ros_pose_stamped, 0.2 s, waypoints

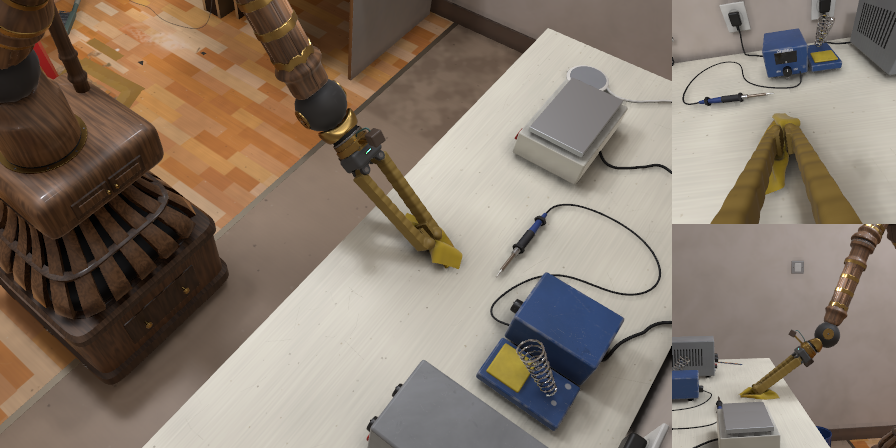R 931 272 829, 80 1 -60, 1 -100 0, 2. Camera 1204 -354 1778, -36 46 -81, 78 63 1
pose: {position: {x: 0.9315, y: 0.2717, z: 0.8288}, orientation: {x: -0.894, y: -0.004, z: -0.447, w: 0.005}}
gripper: {position: 0.0016}

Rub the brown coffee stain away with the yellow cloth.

pose: {position: {x: 0.9277, y: 0.2718, z: 0.8277}, orientation: {x: -0.895, y: -0.004, z: -0.446, w: 0.004}}
gripper: {position: 0.0000}
